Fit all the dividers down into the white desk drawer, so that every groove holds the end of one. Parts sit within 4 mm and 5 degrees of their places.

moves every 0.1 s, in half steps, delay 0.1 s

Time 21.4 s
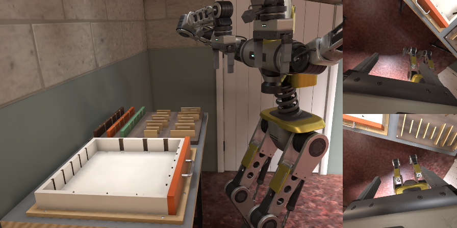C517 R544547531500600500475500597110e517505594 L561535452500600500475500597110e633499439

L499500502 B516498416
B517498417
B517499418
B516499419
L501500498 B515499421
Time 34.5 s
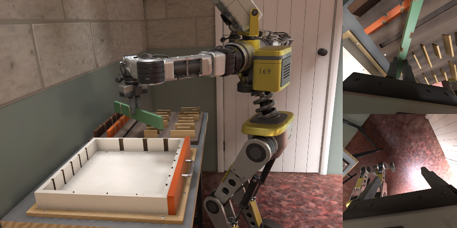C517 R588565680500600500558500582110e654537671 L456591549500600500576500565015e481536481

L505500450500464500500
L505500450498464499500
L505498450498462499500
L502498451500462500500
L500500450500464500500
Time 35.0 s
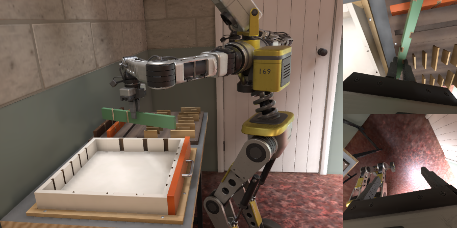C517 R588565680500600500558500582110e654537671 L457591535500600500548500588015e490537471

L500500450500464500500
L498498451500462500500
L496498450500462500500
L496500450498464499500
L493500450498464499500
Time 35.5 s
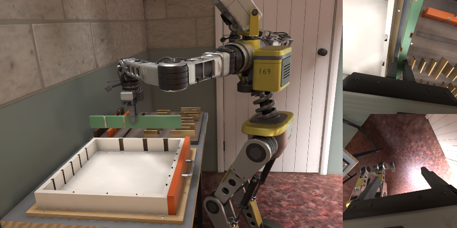C517 R588565680500600500558500582110e654537671 L457591521500600500514500599015e499538463

L491498451500462500500
Re500498500 L491498451500462500500e528510483
L490500453500462500500
L485500453499464502500
L485498453499464502500
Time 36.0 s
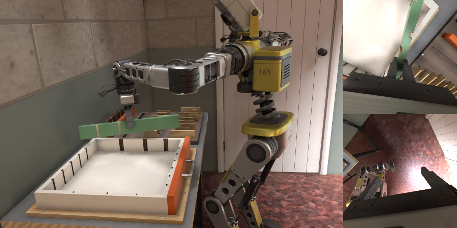C517 R588565680500600500558500582110e654536671 L454591508501600500478500598015e506539458

L483498452500462500500
L481500453500462500500
L480500454500464500500
L479498456500464500500
L479498456500462500500
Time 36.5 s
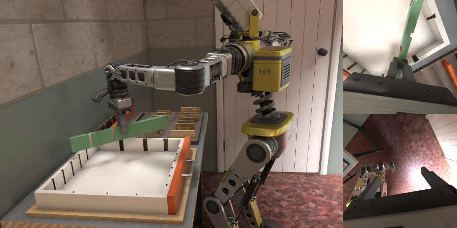C517 R588565680500600500558500582110e654536671 L450591495500600500446500584015e510539456

L479498456497462501500
L479500456497464501500
L477500455500464500500
L477500455500462500500
L479500456500462500500
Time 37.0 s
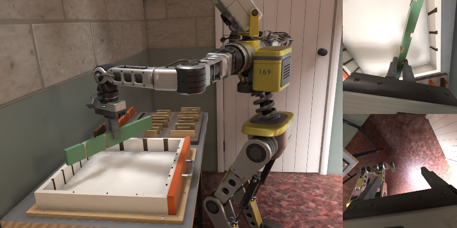C517 R588565680500600500558500582110e654536671 L443591483500600500420500560015e510539456

L480500454499464502500e496506503
L481502453499464502500
R500500500 L483506456500464500500
L488508464500468500500
L493510471500476500500
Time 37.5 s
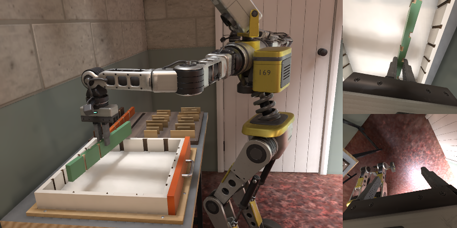C517 R588565680500600500558500582110e654537671 L438592470500600500404500528015e509540456

L495506484499486502500
L498502495
hold
hold
L500502500
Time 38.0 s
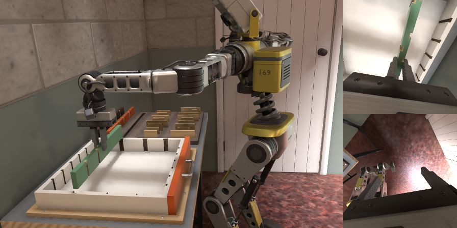C517 R588565680500600500558500582110e654537671 L437594466500600500401500516015e508539456

L501506498501500498500
L501514498
L500520500
L500530500
L500540500
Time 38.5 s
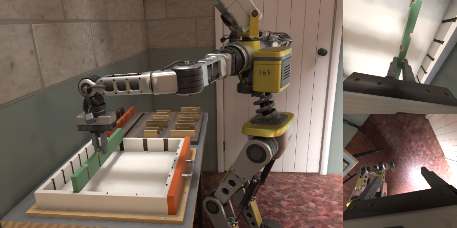C517 R588565680500600500558500582110e654537671 L437598466500600500401500516015e508539457

L500544500
L500542500
L500532500
L500520500
L500510500
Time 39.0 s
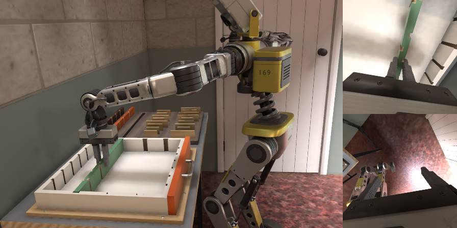C517 R588565680500600500558500582110e654537671 L437608466501600500401501516015e507539457

L500502500
hold
hold
L500502500500500500526
hold
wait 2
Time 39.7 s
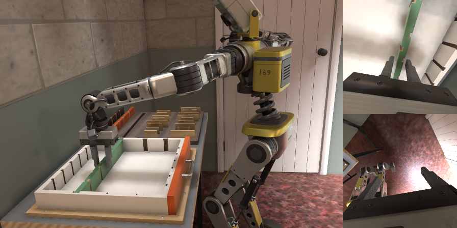C517 R588565680500600500558500582110e654537671 L437609466500600500401500516032e507539457

L500496500
L500490500
L500482500
L500472500
L499464513
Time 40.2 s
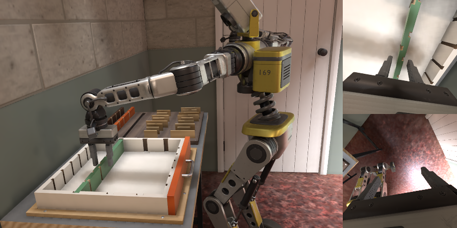C517 R588565680500600500558500582110e654537671 L437607466500600500401500516041e507539457

L496458537
L490464563
L485480588
L482494602
L483500605
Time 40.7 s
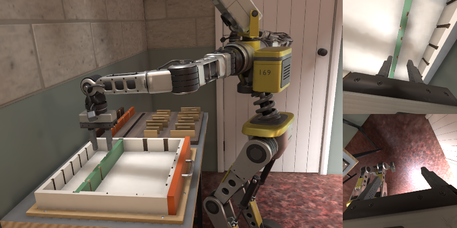C517 R588565680500600500558500582110e654537671 L435598479500600500401500516041e504539459

L484500606
L484500606
L484500606
L484500603
Re500502500 L484500603e451494555
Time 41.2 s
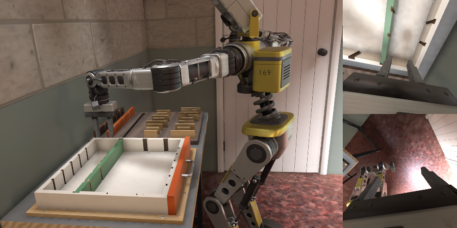C517 R588565680500600500558500582110e654537671 L431598508500600500401500516041e491539469

L484500603
L483498605
L484502606
L484502606
L484500603
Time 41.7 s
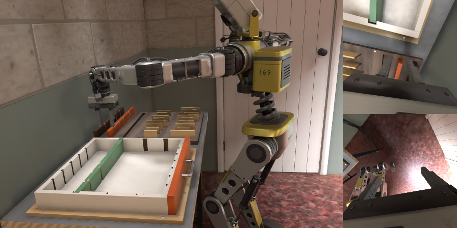C517 R588565680500600500558500582110e654537671 L426598536501600500401501516041e478539487

L484498603
L483500605e472496592
L483502605
L483500605
L486506600
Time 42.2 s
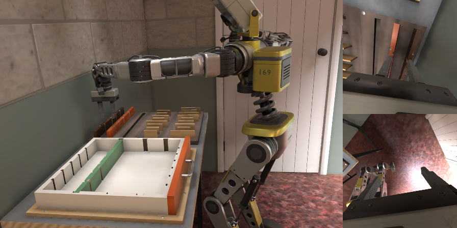C517 R588565680500600500558500582110e654537671 L422598565501600500401501516041e470539512

L487516593
L488520576
L491520550
L495514525
L498506508
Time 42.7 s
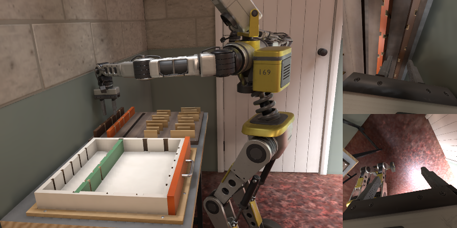C517 R588565680500600500558500582110e654537671 L419602587501600500401501516041e471542538

hold
hold
L500516500
L498532499
L498538499
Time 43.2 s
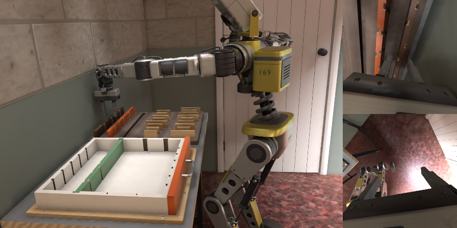C517 R588565680500600500558500582110e654537671 L419605588501600500401501516041e471543540

L500534500
L500526500
L500514500
hold
hold
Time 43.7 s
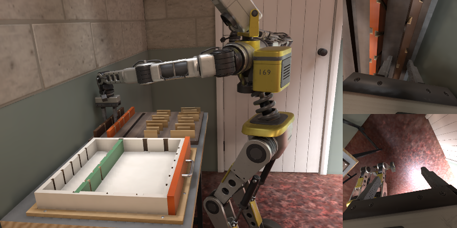C517 R588565680500600500558500582110e654537671 L418612588500600500401500516041e472547541

hold
L500500500500500500460
hold
hold
hold
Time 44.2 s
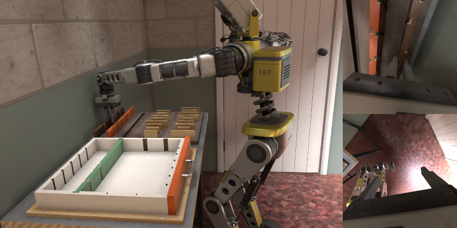C517 R588565680500600500558500582110e654537671 L418612588500600500401500516015e472547541

L500496500
L500486500
L500468500
L500450500
L502436492e493460476
Re498500499 L508428477
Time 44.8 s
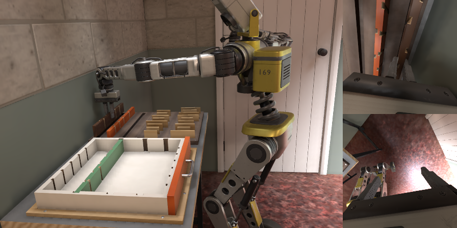C517 R588565680500600500558500582110e654537671 L418604588500600500401500516015e471544540

L516434451
L524450429
L529472411
L533488404
L535496400
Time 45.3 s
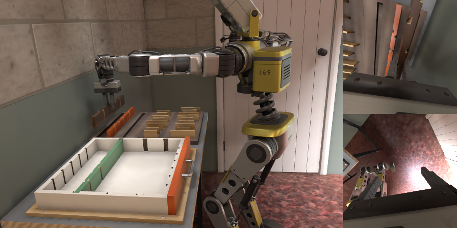C517 R588565680500600500558500582110e654537671 L424591571500600500401500516015e469535518

L534500398
L533500399
L533500399
L535500400
L536500399
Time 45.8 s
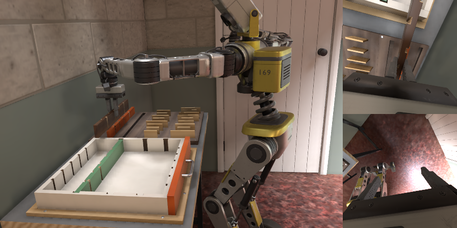C517 R588565680500600500558500582110e654537671 L433591543500600500401500516015e477536489

L533498399
L533498399
L533500399
L533500399
L535498400
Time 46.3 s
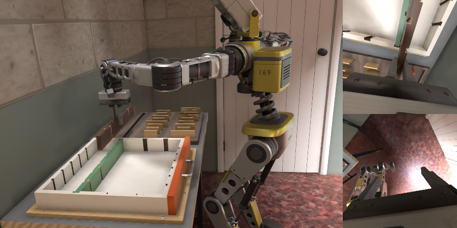C517 R588565680500600500558500582110e654537671 L442591518500600500401500516015e493538467

L535498400
L533498399e572512458
Re500498500 L533500399e571516464
L535498400
L534498402
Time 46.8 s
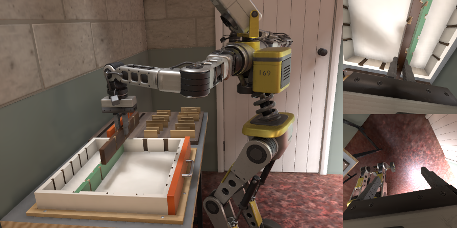C517 R588565680500600500558500582110e654538672 L452591488500600501401500516015e513541454

L532502401
L531506407
L526508425
L516510451e528508495
L507508474
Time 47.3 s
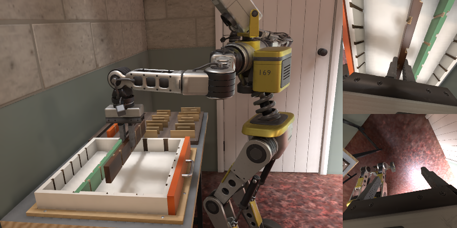C517 R588565680500600500558500582110e654537671 L460592464500600500401500516015e529542449

L502504492
L501500498
hold
hold
L500510500
L500522500
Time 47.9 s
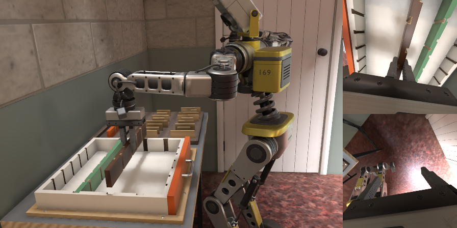C517 R588565680500600500558500582110e654537671 L460593462500600500401500516015e531543449

L500526500
L500526500
L500530500
L500538500
L500544500
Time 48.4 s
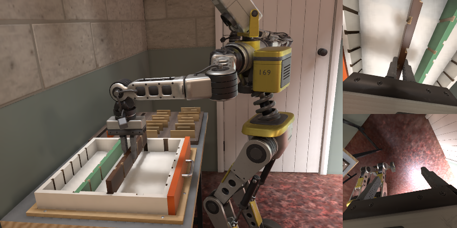C517 R588565680500600500558500582110e654537671 L460602462500600500401500516015e531543449

L500542500
L500532500e497506501
L501520503e497508501
L499508502
L500502500
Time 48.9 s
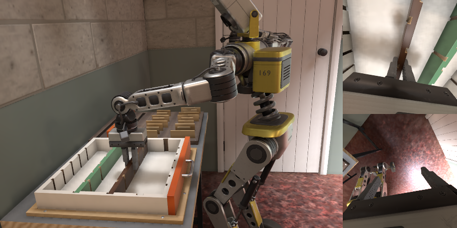C517 R588565680500600500558500582110e654538671 L460611462500600500401500516015e530544449

hold
hold
L500502500500500500525
hold
hold
hold
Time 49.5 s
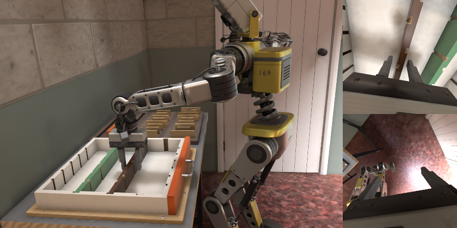C517 R588565680500600500558500582110e654537671 L460611462500600500401500516040e530544449

L500494500
L500486500
L500476500
L500464500
L498456512
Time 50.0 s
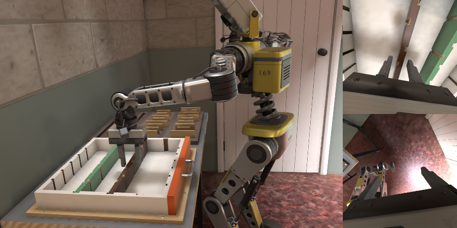C517 R588565680500600500558500582110e654537671 L460607462500600500401500516040e531543449

L493454537
L486462566
L480480590
L476494601e443504516
L476500605
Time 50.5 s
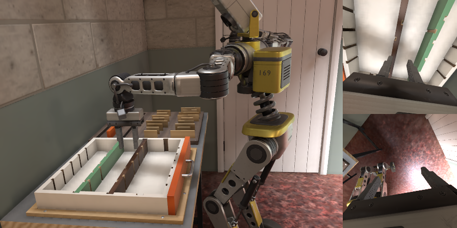C517 R588565680500600500558500582110e654537671 L457598478500600500401500516040e525542450

L476500605
L477500606
L477500606
L476500605
L476500605
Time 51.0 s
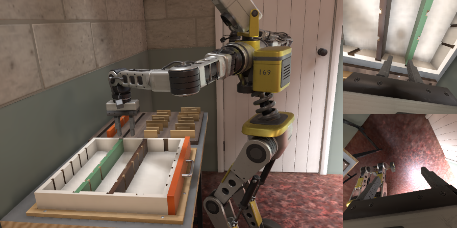C517 R588565680500600500558500582110e654537671 L451598507500600500401500516040e506540458

L477500604
L477500604
L476500605
L476500605
L477500606
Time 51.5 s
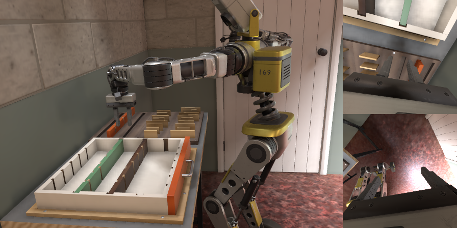C517 R588565680500600500558500582110e654537671 L444598536500600500401500516040e486538475

L477500606e450490586
L477498604e455486594
L475498603e461496595
L476500605e469504597
Re500498500 L477508602e476502601
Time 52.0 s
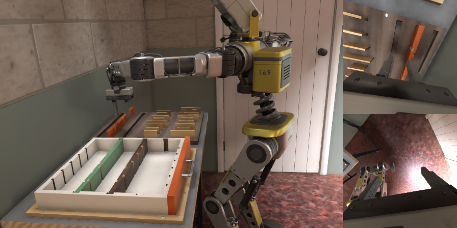C517 R588564680500600500558500582110e654537671 L438598565501600500401501516040e473536499

L479518596
L482520577
L488518550
L494512524
L498506508
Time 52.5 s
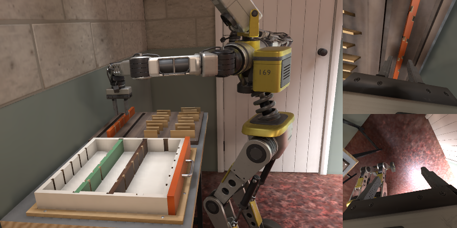C517 R588565680500600500558500582110e654537671 L433602585501600500401501516040e469538523

L499502502
hold
hold
L500516500
L500532500
L501538498
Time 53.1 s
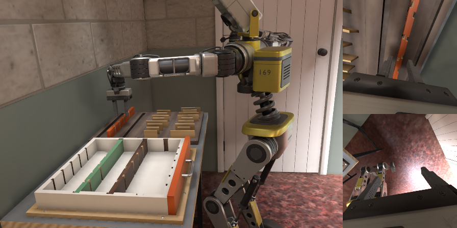C517 R588565680500600500558500582110e654537671 L433605586500600500401500516040e469540524

L499534497
L498526499
L500514500
L502506501
hold
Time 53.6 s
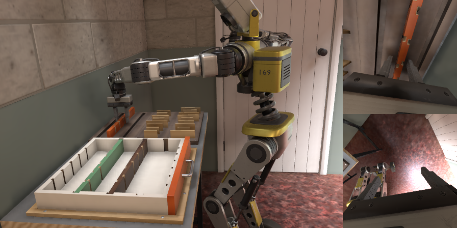C517 R588565680500600500558500582110e654537671 L433612586500600500401500516040e469543525

hold
L500500500500500500460
hold
hold
hold
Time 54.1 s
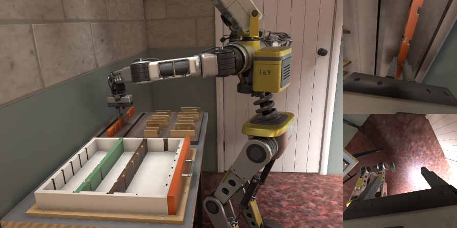C517 R588565680500600500558500582110e654537671 L433612586500600500401500516015e469543525

L500498500
L500490500
L500478500
L499460502
L500444500e497470496
L500436500e499464497
L500438500
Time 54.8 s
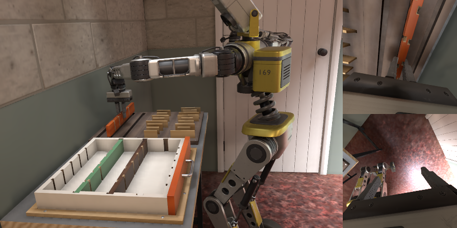C517 R588565680500600500558500582110e654537671 L433606586500600500401500516015e469540524

L500444500
L500454500
L500472500
hold
hold
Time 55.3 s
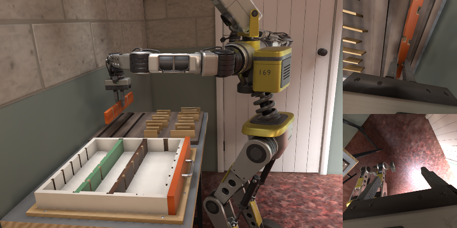C517 R588565680500600500558500582110e654537671 L433591586500600500401500516015e469534523

hold
L507500488500502500500
L513500473500508500500
L518498460500520500500
L522498453500532500500
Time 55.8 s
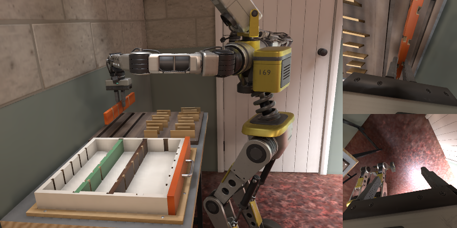C517 R588565680500600500558500582110e654537671 L434591583500600500402500519015e469534520

L524498449500536500500
L524498449500536500500
L524500449500538500500
L524500449498538499500
L524500449498536499500e516494451
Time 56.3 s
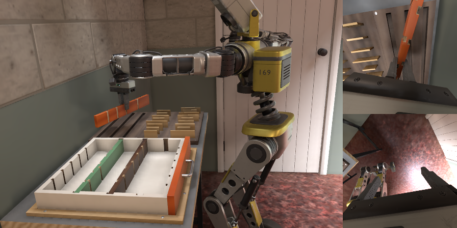C517 R588565680500600500558500582110e654537671 L441591568500600500415499553015e471534504

L523498451500536500500
L523498451501538498500
L524498449498538499500
L524500449498536499500
L522498448500536500500
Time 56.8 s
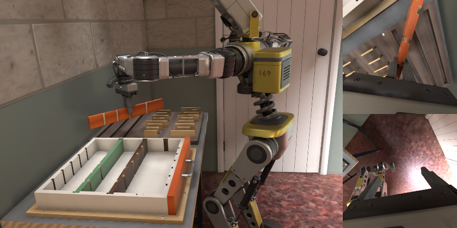C517 R588565680500600500558500582110e654538672 L448591554500600500440500580015e477535490

L522498448500538500500
L522500448500538500500
L521500450500536500500
L521500450498536499500
L522498448498538499500
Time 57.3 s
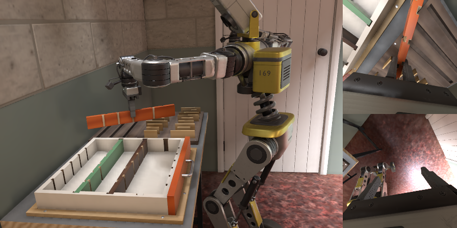C517 R588565680500600500558500582110e654538672 L454591540499600500471500596015e485537477

L522498448501538498500
L522500448501538498500
L521500450500538500500
L519498449500536500500
L520498447498536499500
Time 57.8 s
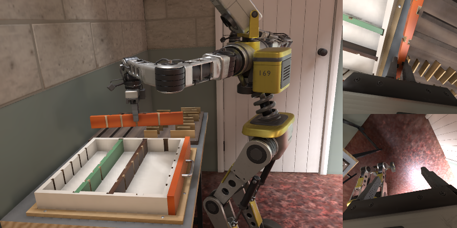C517 R588565680500600500558500582110e654538672 L459591527500600500504500600015e496539465

L520500447498538499500
L519500449500538500500
L518498448500538500500
L518498448500538500500
L518500448500538500500
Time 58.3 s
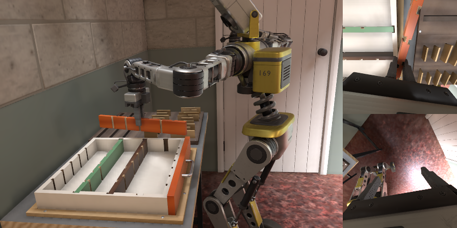C517 R588565680500600500558500582110e654538672 L465591512500600500542500591015e509541456

L519500446500536500500
L519498446498536499500e548514483
L516498447498538499500
L515500449500538500500
L517500445500538500500
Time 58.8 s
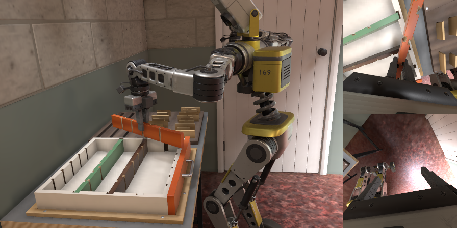C517 R588565680500600500558500582110e654537671 L469591497500600500571500570015e522544451

L516498447499538502500
L514498446499538502500
L514500446500538500500
L516500447498538499500e539506496
L516498447498538499500e538510498
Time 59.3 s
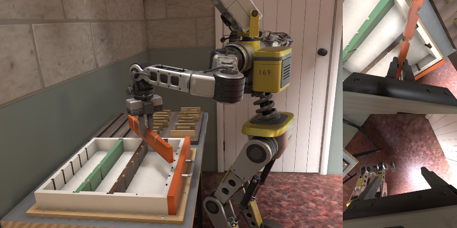C517 R588565680500600500558500582110e654537671 L473591484500600500590500544015e535545448

L514498446500538500500
L514500446500536500500
L516502447500538500500
L516504447500538500500
L515506449500536500500
